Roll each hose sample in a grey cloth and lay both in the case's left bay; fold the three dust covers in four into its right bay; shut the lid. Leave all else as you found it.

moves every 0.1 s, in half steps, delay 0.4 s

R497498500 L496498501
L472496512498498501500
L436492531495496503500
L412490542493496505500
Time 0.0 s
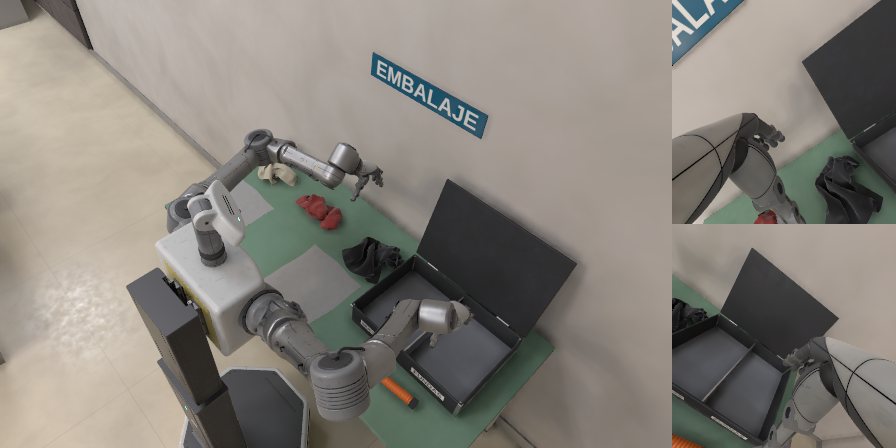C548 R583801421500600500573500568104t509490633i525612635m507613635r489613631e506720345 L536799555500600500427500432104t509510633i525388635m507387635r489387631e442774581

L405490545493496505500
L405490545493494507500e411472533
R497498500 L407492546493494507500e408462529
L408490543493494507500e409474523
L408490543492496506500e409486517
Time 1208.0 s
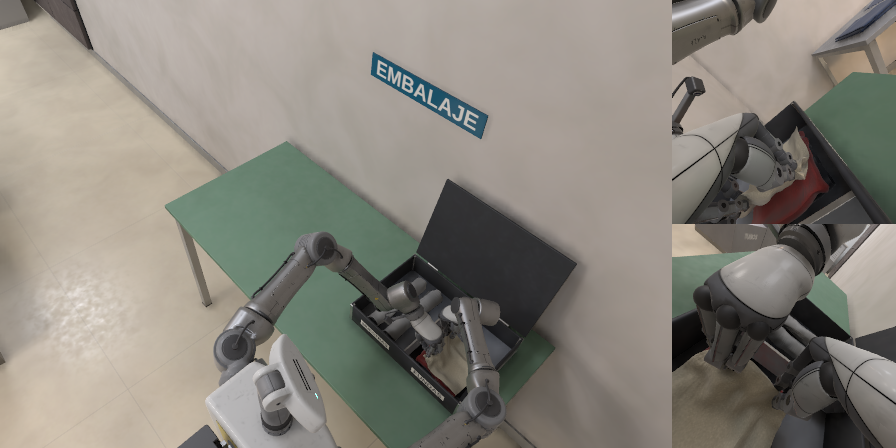C548 R607879462513599491433515573000t516538635i525554636m505555636r489551632e598811367 L588879444520597489434522572000t517456634i526447635m505449635r489449632e492787479

R499508496t504532486 L499510498504500502500t503471486
R498510497502502503500t504532486 L499510498504500502500t503471487
R499508498504502502500t504532486 L497508500504500502500t503471487
R499506498504500502500t504532486 L497506500502500503500t503471486
Rt504532486e493498510 Lt503471486
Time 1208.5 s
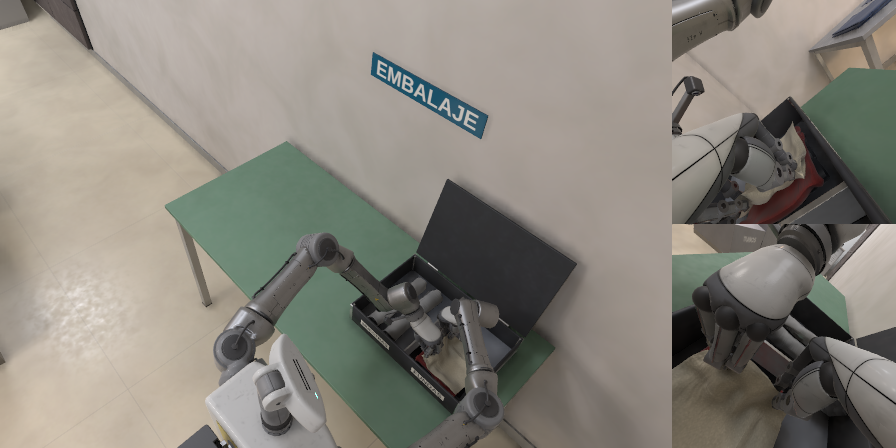C548 R607882462511599493433512573000t516538635i525554636m505555636r489551632e598813366 L588882444518598491433518572000t517456634i526447635m505448635r489449632e493787478

Rt504532486 Lt503471486
R498496497t504532486 Lt503471487
Rt504532486 Lt503471487
Rt504532486 Lt503471487
Rt504532486 Lt503471486
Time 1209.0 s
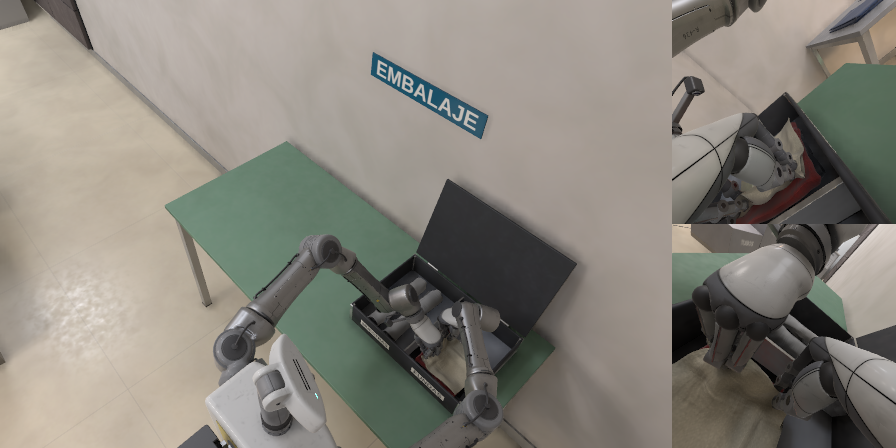C548 R607884463509600496433509574000t516538635i525554636m505555636r489551632e598814366 L588884445516599493433516572000t517456634i526447635m505448636r489449632e495786477

Rt504532486 L500498497t503471486
Rt504532486 Lt503471486
Rt504532486 Lt503471487
Rt504532486 Lt503471487
Rt504532486 Lt503471487
R498498497t504532486 L498500497t503471486
R500500493501500502500t504532486 L499502496504502502500t503471486
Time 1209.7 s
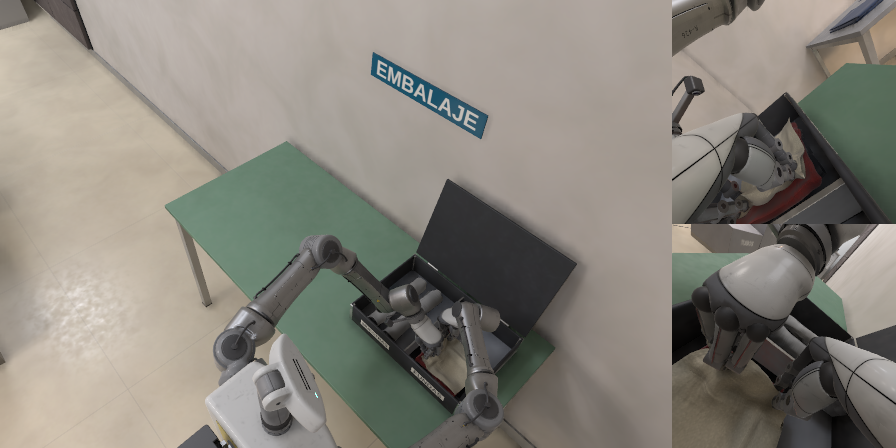C548 R607884462509600496433509574000t516538635i525554636m505555636r489551632e598814366 L588884445516599493433516572000t517456635i526447635m505448636r489449632e495786476

R503502490504500502500t504532486 L503504493506502505500t503471486
Rt504532486 L503502493t503471487
Rt504532486 Lt503471487
Rt504532486 Lt503471487
Rt504532486 Lt503471487
Rt504532486 Lt503471486
Rt504532486 Lt503471486
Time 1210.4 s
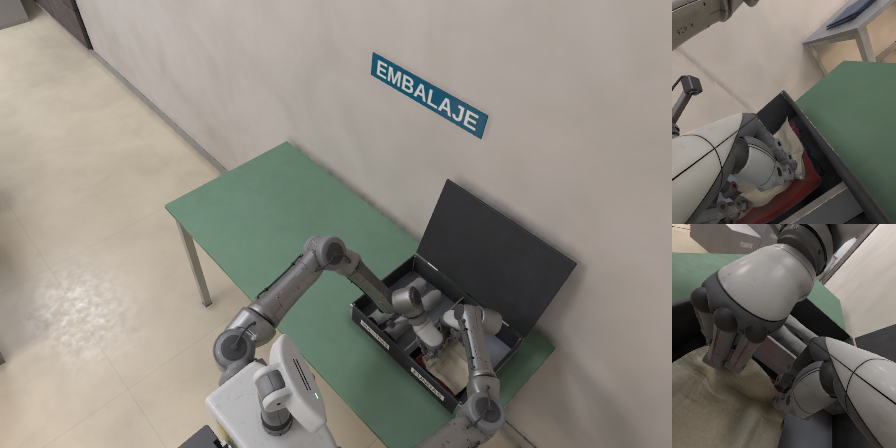C548 R608884461508600497433507574000t516538635i525554636m505555636r489551632e599815364 L588885444513599496433512573000t517456635i526447635m505448636r489449632e498785474

R497498495t504532486 Lt503471487
Rt504532486 Lt503471487
Rt504532486 Lt503471487
Rt504532486 Lt503471487
Rt504532486 Lt503471487
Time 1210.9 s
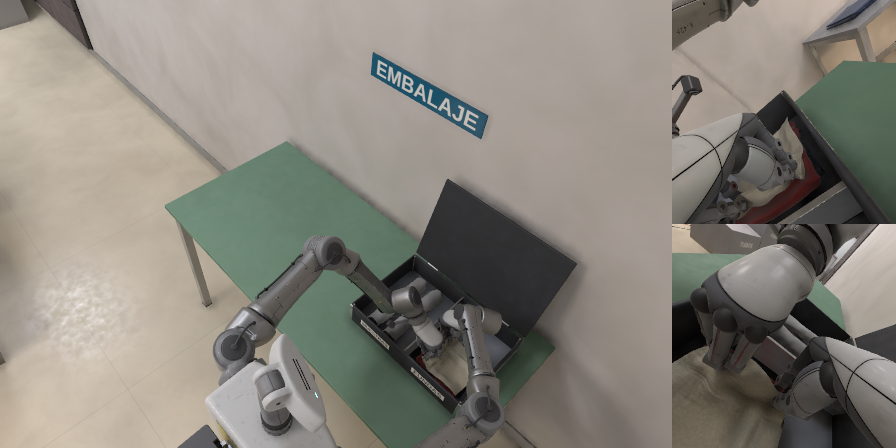C548 R608884461508600497433507574000t516538635i525554636m505555636r489551632e599815364 L588885444513599496433512573000t517456635i526447635m505448636r489449632e498785474

Rt504532486 Lt503471487
Rt503528488i496485493m500492495r500502500 Lt503475489i495513494m501507496r500498500
Rt501514495i498497498m501501498r500508500 Lt501490495i499498500m501497498r500492500
Rt500500499i499510500m501509499r500510500 Lt499506499i500488501m501486500r500489500
Rt499495500i497514501m501510499r500513500 Lt498512500i500486501m501486500r500485501
Rt499492500i499515500m500510499 Lt497516501i499486499m501486500r500490500
Ri499509500m500505500r500507500 Lt498510501i499493499m500494500
Rt500498500i499503500 Lt499503500i499499499m500498500r500498499
Ri500499500 Lm500501500
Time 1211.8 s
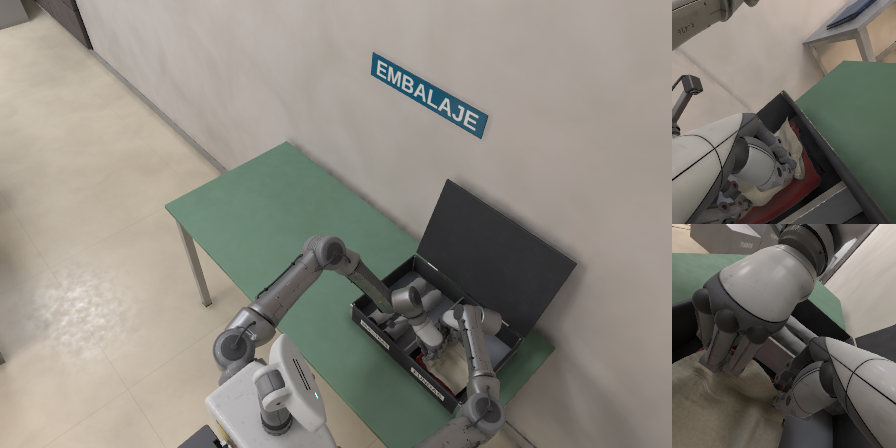C548 R607884461508600497433507574004t517540634i526558635m506561635r489559632e599815364 L588885444513599496433512573000t518455633i526441636m506440635r489440632e498785474

Lt500499500
Lm500501500
hold
hold
hold
R499486498 L497488500
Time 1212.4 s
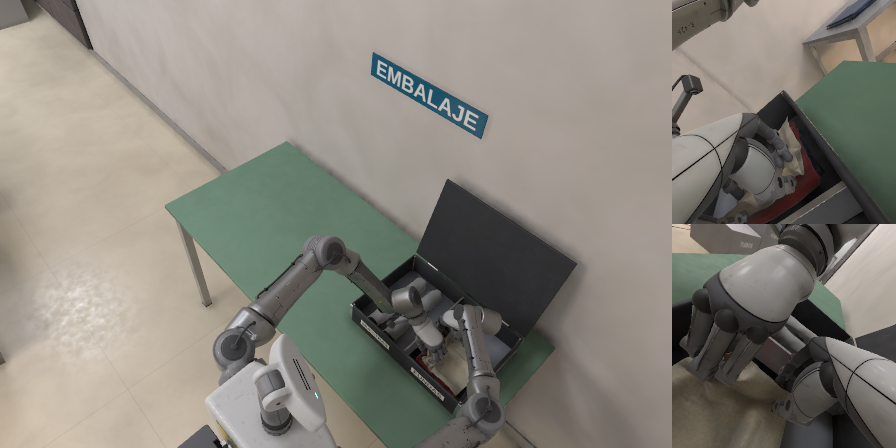C548 R607884461508600497433507574019t516534634i525568636m506568635r489568632e599815364 L588885444513599496433512573018t516467634i525432635m507432635r489432631e498785474

R499474498 L497476500
R499470498 L496470498
R499468496 L498468497501498502500
R499452496501500502500 L499452498502498503500
R499434498502500503500 L500434497505500504500
R499426498502500503500 L499424496505502504500
R498430497502500503500 L498428497505500504500
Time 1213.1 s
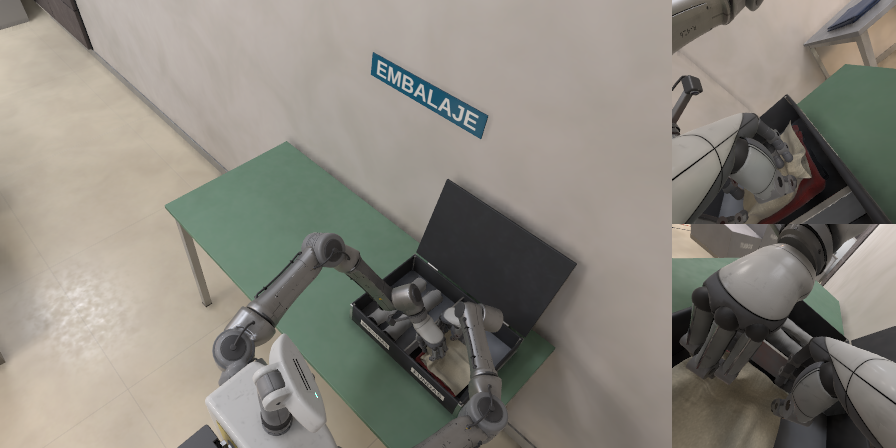C548 R608879461508600497433507574019t516534634i525568636m506568635r489568632e600812363 L588879444513599496433512573018t516467634i525432635m507432635r489432631e497780474

R496456498e500476503 L497456500
R498484497 L498486501
hold
hold
R497498500 L498498497
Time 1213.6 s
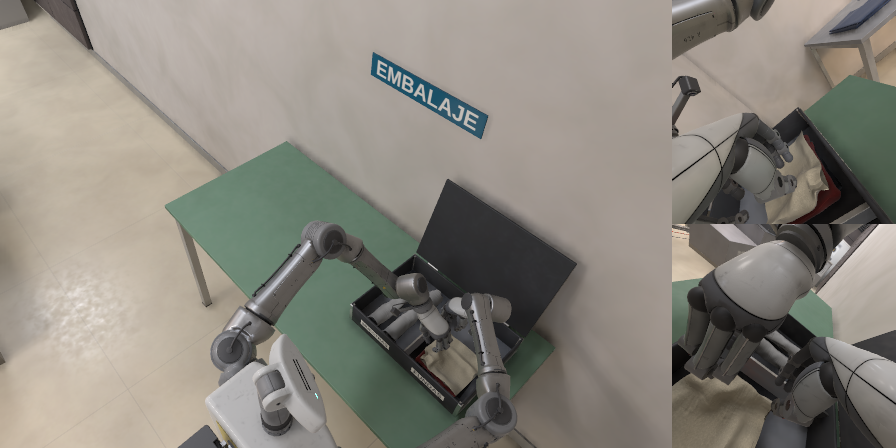C548 R608863461505600499433504574019t516534634i525568636m506568635r489568632e603804361 L588863444510599500432507573018t516467634i525432635m507432635r489432631e497764470

hold
R503486493501506502500t499497500i500503500m500503500r500504500 L498506497
R516466488501516502500t499494500i500506500m500505500r500506500 L500522497501500502500
R527452483501524502500m500505500 L502532496
R531446481502528503500 L501536494
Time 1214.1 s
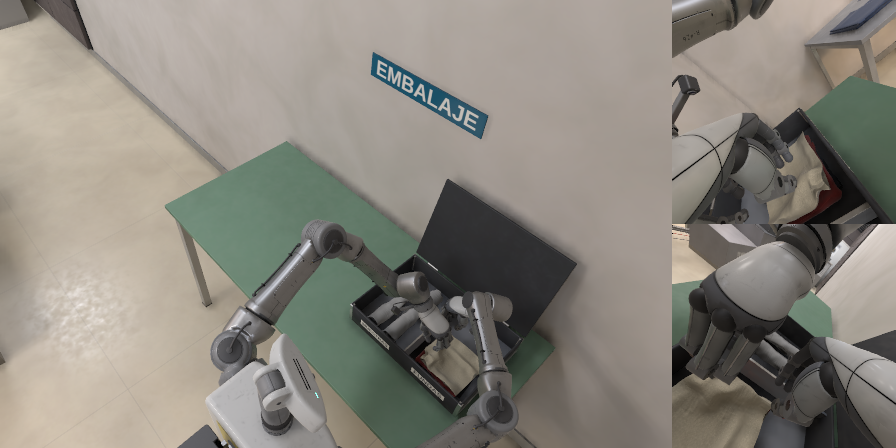C548 R608863461505600499432504574019t516534634i525568636m506568635r489568632e603804361 L588863444510600500432507573018t516467634i525432635m507432635r489432631e497763470

R529446482502528503500 L500536493
R527446483502526503500 L501534494
R527448483502526503500 L501534494500500500500
R527448483501526504500 L501536494501500502500
R522460487500520503500e504474492 L499526496
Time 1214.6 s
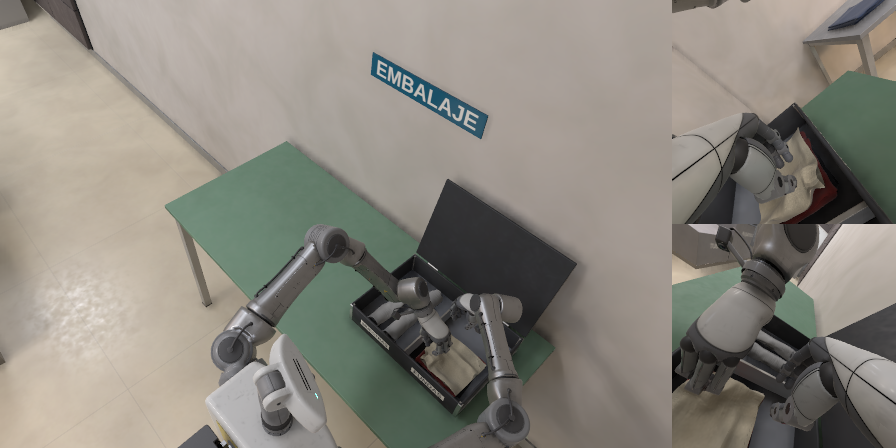C548 R615851458502600500450501586030t515528634i525574636m506574635r489574632e608798353 L589871443509600500432506573018t516467634i525432635m507432635r489432631e500770470

R510480493500510500500
L497500500
hold
hold
hold
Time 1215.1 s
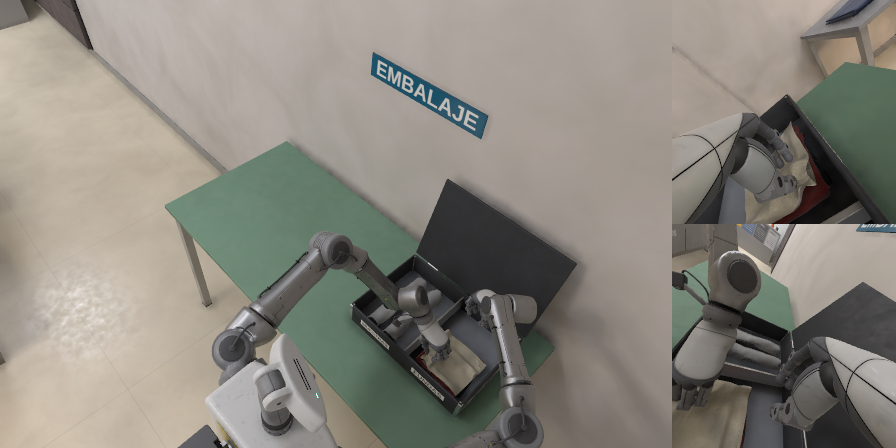C548 R621840455500600500467500595030t515528634i525574636m506574635r489574632e610791346 L590879442508600501432505573018t516467634i525432635m507432635r489432631e502776470

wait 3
L497502500
L497506500
L497508500
L496510501
L496510501
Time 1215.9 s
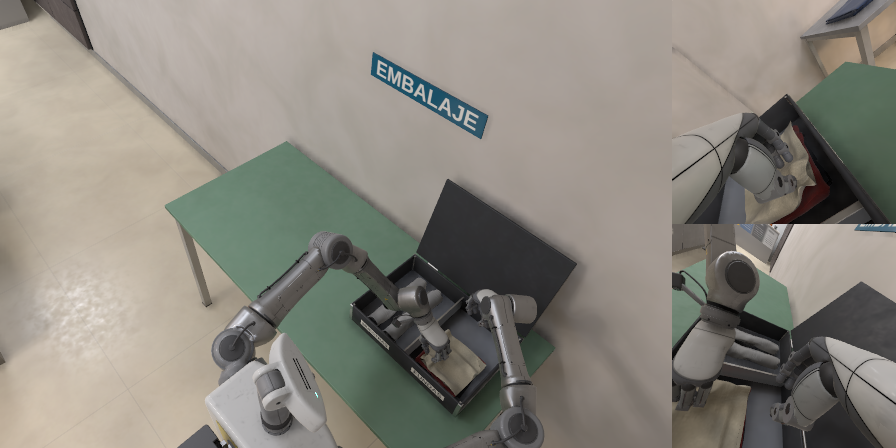C548 R621840455500600500467500595030t515528634i525574636m506574635r489574632e610791346 L590879442508600501432505573018t516467634i525432635m507432635r489432631e502776470

L498508501
L498508501
L496510501
L496510501503500500500
L497510500
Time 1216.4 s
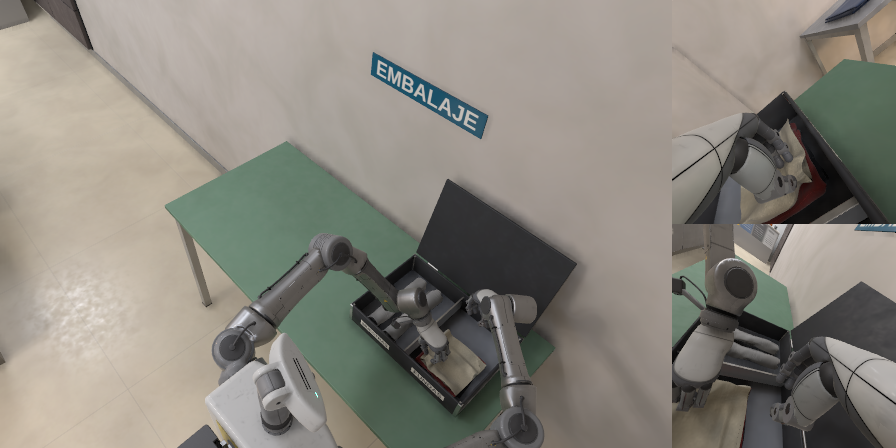C548 R621840455500600500467500595030t515528634i525574636m506574635r489574632e610791346 L589882442508600501432505573018t516467634i525432635m507432635r489432631e502779470

L497508500
L496510501
L496510501
L497506500
hold
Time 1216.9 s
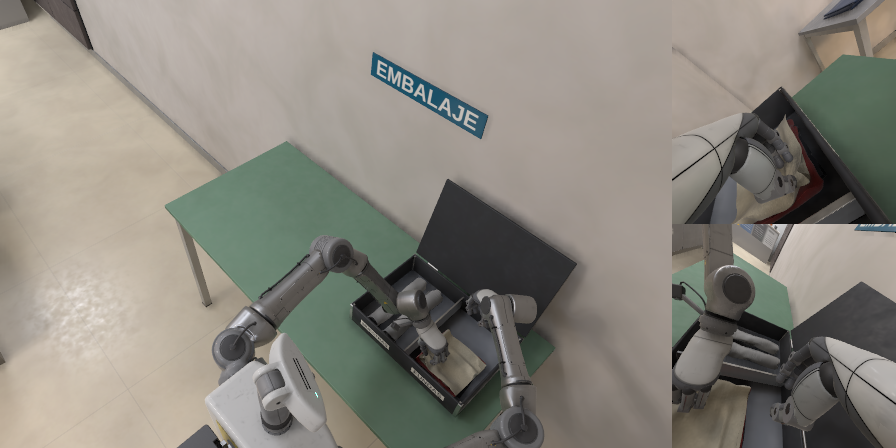C548 R621840455500600500467500595030t515528634i525574636m506574635r489574632e610791346 L589885443508600502432504573018t516467634i525432635m507432635r489432631e503781470

hold
R506480498504512499500t500498500i500501500m500502500r500502500 L496474501500498500500
R518462497510524500500t499495500i500505500m500505500r500505500 L492450503
R523454494513528501500t499492500i500508500m500508500r500508500 L490442503498498501500
R521456495511528502500t498490500i500510500m500510500r500510500 L491442501
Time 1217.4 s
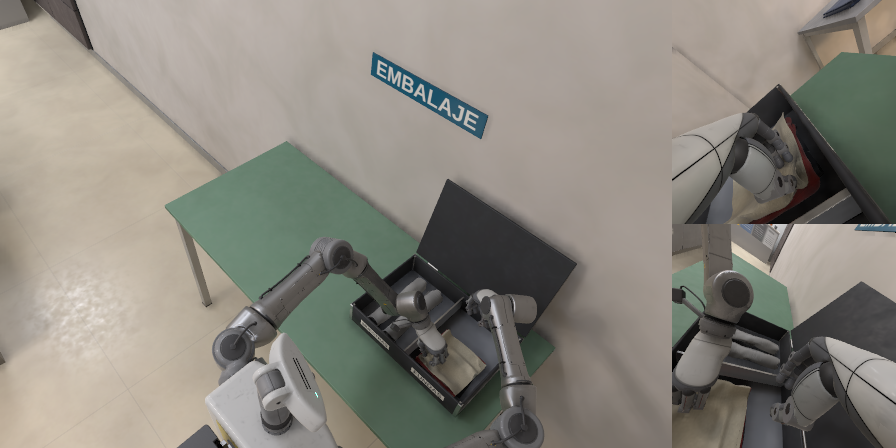C548 R621840455500600500467500595030t515528634i525574636m506574635r489574632e610791346 L589887443508600502432504573018t516467634i525432635m507432635r489432631e503782470

R521458495510528500500t499491500i500508500m500509500r500509500 L492442503
R522460497512528499500 L492446503
R522458497512528499500m500502500 L492444503500498503500
R522458497511528502500 L489444505t500502500i500498500m500497500r500498500
R521458495511528502500e501484484 L470454514498498501500t499506500i500494500m500494500r500494500
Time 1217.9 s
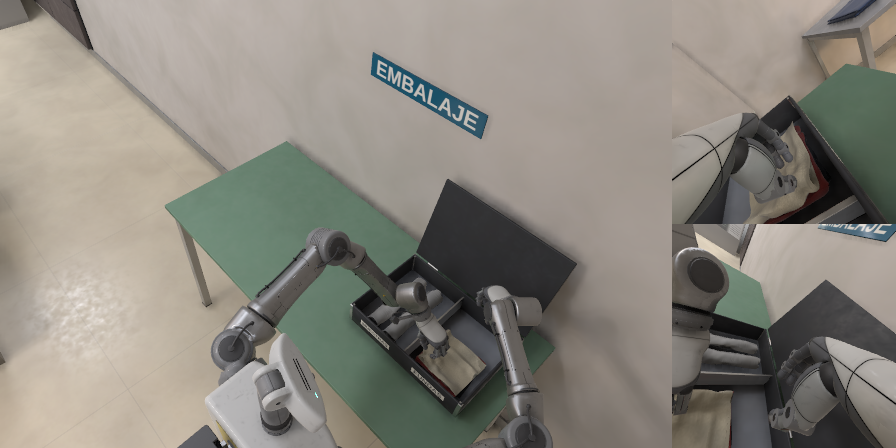C548 R628829454501600510492490599051t513518634i525584636m506585635r489585632e613787339 L588873444507600502431504572018t516467634i525432635m507432635r489432631e500770470

R522458497512528499500 L448466524496498501500
R523456508514528495500 L439472528496500501500
R525452522516528491500 L439472531496500501500t500501500
R529452524517528490500 L440470530494500502500
R529452524519528489500 L442470529
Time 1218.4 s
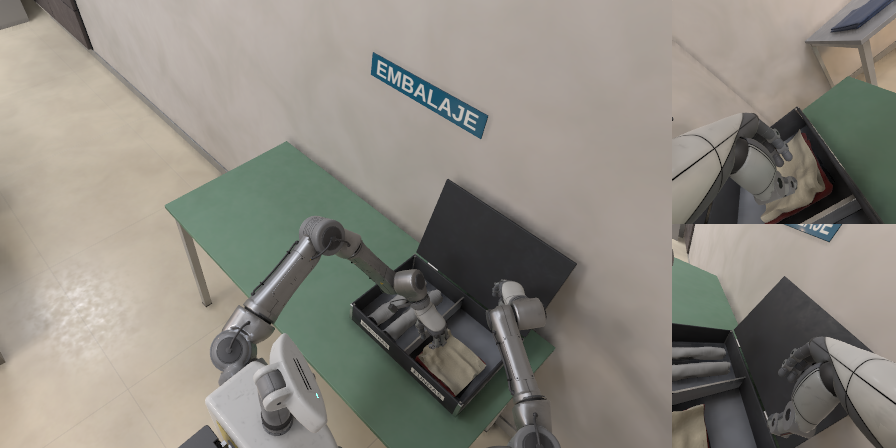C548 R635818454504598520519480596056t513515634i525586636m507587635r489587632e614783333 L581860447506600500430504571027t515471634i525428635m507428635r489427631e492758472

R529454521519528489500 L442470526497500502500e449486519
R528454522519528489500 L441472527495498503500e443496523
R528452522519528489500 L436480523494498502500e436508528
R527454525517528490500 L434490517496498501500e435516529
R527454525517528490500 L434494517497496502500e434520527
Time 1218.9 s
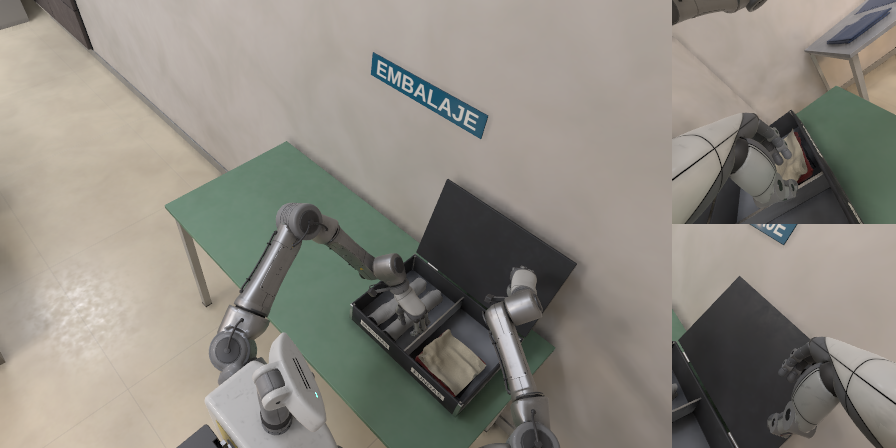C548 R644805461519593533541462583056t513515634i525586636m507587635r489587632e613783335 L566852455506600496430507571030t515472634i525426635m507426635r489426631e477752478

R530454525518526487500 L434494517495496503500e432522526
R536468531515520487500 L433492516494498502500e430524522
R544480538512516489500 L433494516496498501500e429522518
R547488543510512490500 L433494516496498501500e433518513
R545488539509510489500 L439494514496498501500e440518508
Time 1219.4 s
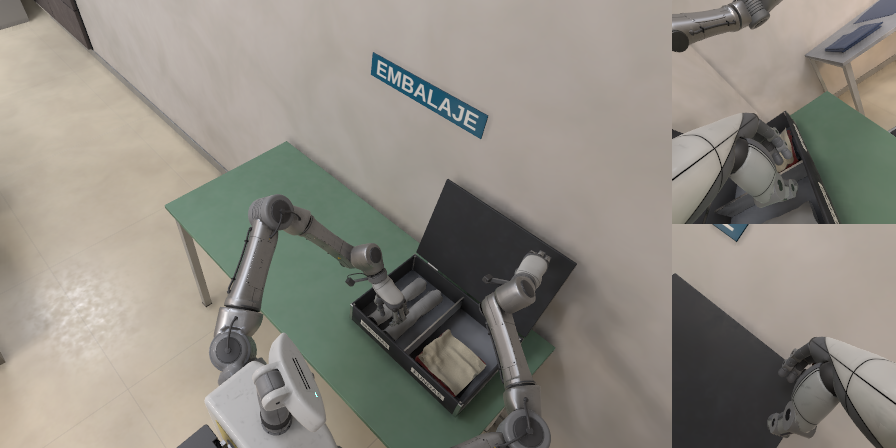C548 R653792468536584541556445563056t513515634i525586636m507587635r489587632e610786345 L548849460505600493427509568030t515472634i525426635m507426635r489426631e456755485

R526492523 L463496507497498502500e467516506
hold
R503500493502502499500 L500496497
hold
L500498497
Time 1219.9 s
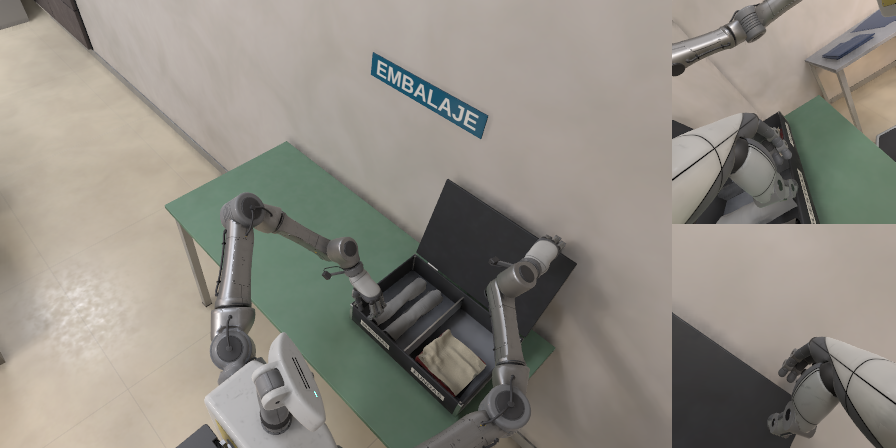C548 R665788479547577543557436552056t513515634i525586636m507587635r489587632e604787359 L532848464505599489426511566030t515472634i525426635m507426635r489426631e438759488

R497498500
R501498502
R504498502
R507500503
R508502501
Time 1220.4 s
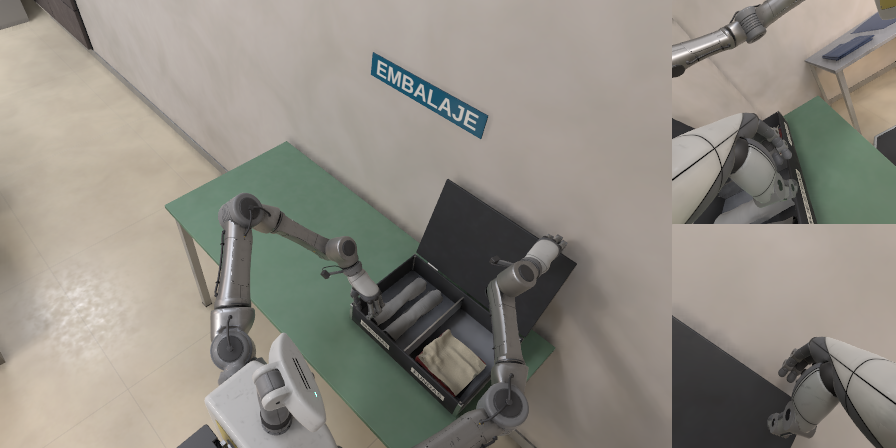C548 R665788478548577543557436551056t513515634i525586636m507587635r489587632e604788360 L532848464504599489426511566030t515472634i525426635m507426635r489426631e438759488

R508500501
R505500504
R505500504
R508500504
R510500503
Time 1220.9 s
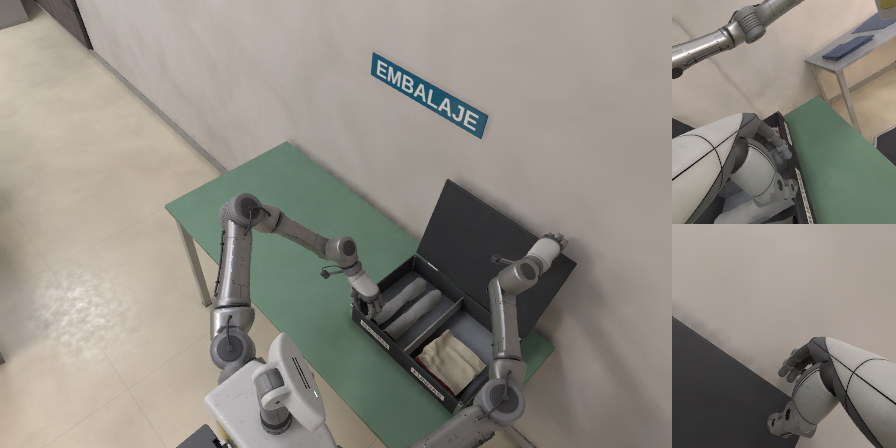C548 R667789480548577543557436551056t513515634i525586636m507587635r489587632e602788362 L532848464504599489426511566030t515472634i525426635m507426635r489426631e438759488

R507500503
R504502502
R503504500
R503506500
R504508499
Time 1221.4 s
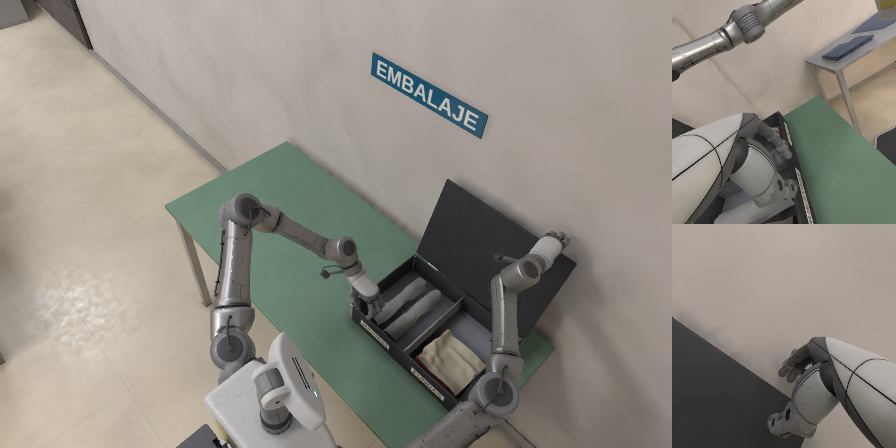C548 R670789483548577543557436551056t513515634i525586636m507587635r489587632e600788366 L532848464504599489426511566030t515472634i525426635m507426635r489426631e438759488

R503508500
R504508499
R503508500
R502508499
R502506499
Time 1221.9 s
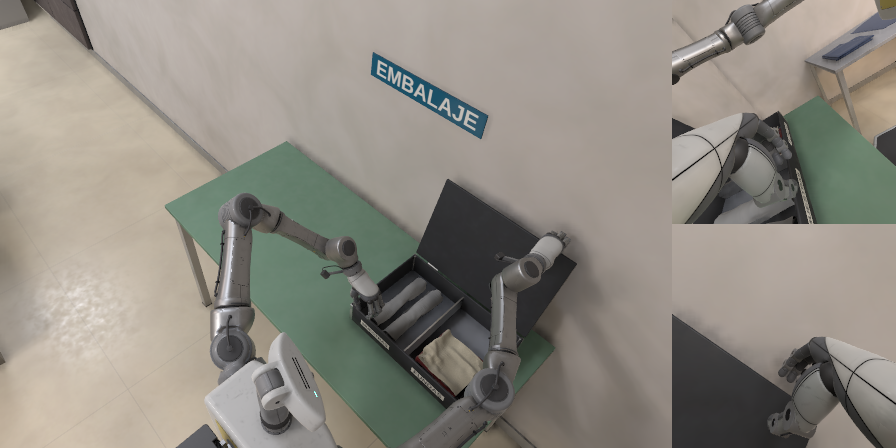C548 R671792484548577543557436551056t513515634i525586636m507587635r489587632e598789369 L532848464504599489426511566030t515472634i525426635m507426635r489426631e438759488

R504506499t500501500i500499500m500499500r500499500
R502508499
R499508496
R497510495
R498510494
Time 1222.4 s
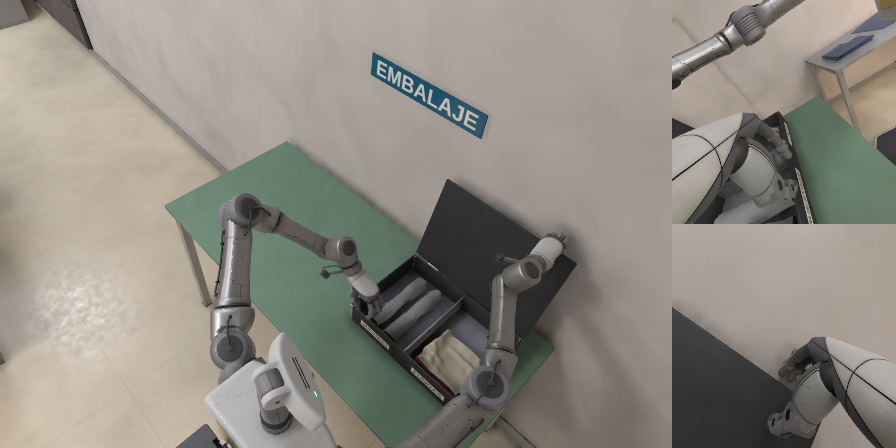C548 R673794485548577543557436551055t513515634i525586636m507586635r489587632e596790372 L532848464504599489426511566030t515472634i525426635m507426635r489426631e438759488

R499510496500498500500
R499510496
R497510495
R498510494
R499510496
